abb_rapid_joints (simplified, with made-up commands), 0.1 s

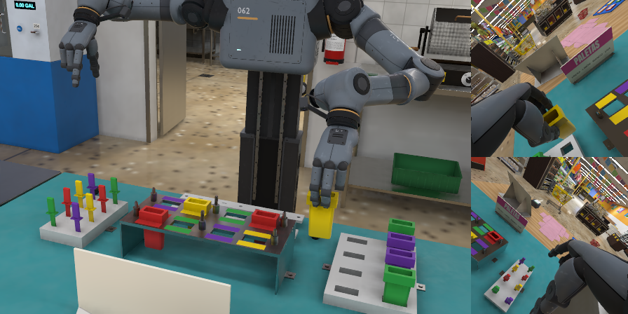R joints -33 83 35 134 70 -64 35, 463 -392 370, 0 0 -100, 100 0 0, 71, tips 17 -13 122, 29 105 124, 6 44 75, -13 40 67. L joints 37 53 -43 99 39 -64 43, 658 230 228, 0 1 -100, -100 8 0, 27, tips 16 -25 124, 26 -69 125, 6 -68 125, -13 -42 57. Torso joints 840. Base. Camera 1538 260 622, -91 -22 -35, -25 97 4
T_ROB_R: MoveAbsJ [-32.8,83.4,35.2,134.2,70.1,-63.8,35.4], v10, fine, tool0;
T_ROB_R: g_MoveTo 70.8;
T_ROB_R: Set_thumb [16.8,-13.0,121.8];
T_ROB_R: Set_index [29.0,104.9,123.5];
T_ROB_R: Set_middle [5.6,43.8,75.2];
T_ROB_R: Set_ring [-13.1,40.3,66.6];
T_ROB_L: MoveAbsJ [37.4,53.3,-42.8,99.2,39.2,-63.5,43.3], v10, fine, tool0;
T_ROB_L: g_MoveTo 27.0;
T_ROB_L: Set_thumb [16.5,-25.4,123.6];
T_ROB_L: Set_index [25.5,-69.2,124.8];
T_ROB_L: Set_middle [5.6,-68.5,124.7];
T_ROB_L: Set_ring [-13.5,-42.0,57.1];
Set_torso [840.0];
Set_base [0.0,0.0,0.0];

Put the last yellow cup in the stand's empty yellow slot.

T_ROB_R: g_MoveTo 70.9;
T_ROB_R: Set_thumb [16.8,-12.7,121.9];
T_ROB_R: Set_index [29.1,105.0,123.5];
T_ROB_R: Set_middle [5.6,43.6,75.7];
T_ROB_R: Set_ring [-13.0,40.3,66.4];
T_ROB_L: MoveAbsJ [40.6,49.3,-44.3,101.3,36.5,-69.1,47.4], v300, fine, tool0;
T_ROB_L: g_MoveTo 12.3;
T_ROB_L: Set_thumb [17.6,-41.2,119.6];
T_ROB_L: Set_index [24.7,-62.4,123.4];
T_ROB_L: Set_middle [5.6,-60.2,122.5];
T_ROB_L: Set_ring [-13.2,-41.2,57.5];
